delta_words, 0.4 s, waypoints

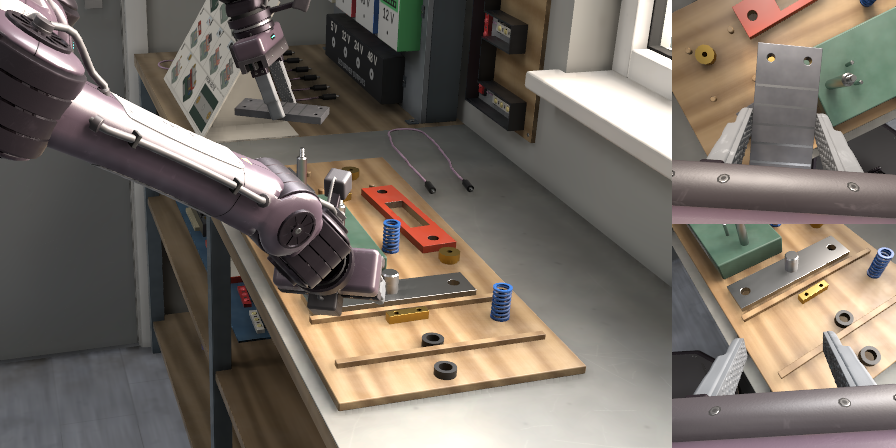R 28 580 1098, 20 63 75, 97 -5 -22, 70. L -69 522 1607, 35 93 -8, -23 0 -97, 56. Base. Camera 698, 1 41 91, 100 -3 0

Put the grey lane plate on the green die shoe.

R right 68 down 42 away 88 tipnear 6 ccw 24 tipleft 2 L right 29 up 25 near 76 cw 25 close 10 B500500500
